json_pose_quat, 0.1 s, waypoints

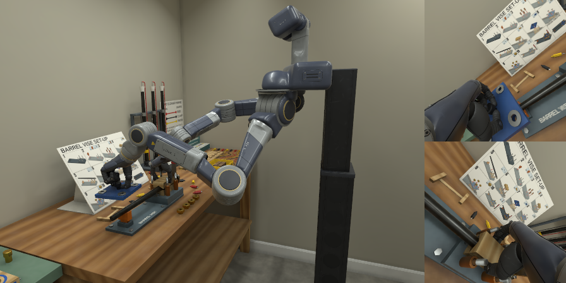R 581 117 97, 0 -25 -97, 100 0 1, 46, tips 15 14 125, 23 75 126, 7 75 126, -10 43 56, -22 42 51. L 570 409 161, 6 0 -100, -100 1 -6, 3, tips 17 -33 107, 19 -55 109, 6 -45 63, -10 -43 56, -22 -42 51. Base. Camera -58 1120 501, 37 -91 -20, -93 -37 -2
{"right": {"position": [0.581, 0.117, 0.097], "rotation": [0.089, 0.703, 0.700, -0.086], "gripper": 0.046, "thumb": [0.015, 0.014, 0.125], "index": [0.023, 0.075, 0.126], "middle": [0.007, 0.075, 0.126], "ring": [-0.010, 0.043, 0.056], "little": [-0.022, 0.042, 0.051]}, "left": {"position": [0.570, 0.409, 0.161], "rotation": [0.023, -0.703, 0.711, -0.022], "gripper": 0.003, "thumb": [0.017, -0.033, 0.107], "index": [0.019, -0.055, 0.109], "middle": [0.006, -0.045, 0.063], "ring": [-0.010, -0.043, 0.056], "little": [-0.022, -0.042, 0.051]}, "base": [0.000, 0.000, 0.000]}

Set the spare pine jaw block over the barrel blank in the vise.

{"right": {"position": [0.580, 0.117, 0.094], "rotation": [0.085, 0.699, 0.705, -0.086], "gripper": 0.032, "thumb": [0.017, 0.044, 0.118], "index": [0.021, 0.059, 0.122], "middle": [0.007, 0.061, 0.121], "little": [-0.021, 0.040, 0.052]}, "left": {"position": [0.571, 0.409, 0.165], "rotation": [0.021, -0.703, 0.710, -0.020], "gripper": 0.000, "thumb": [0.018, -0.045, 0.099], "index": [0.024, -0.034, 0.089], "middle": [0.006, -0.045, 0.064], "ring": [-0.010, -0.042, 0.056], "little": [-0.021, -0.041, 0.051]}}
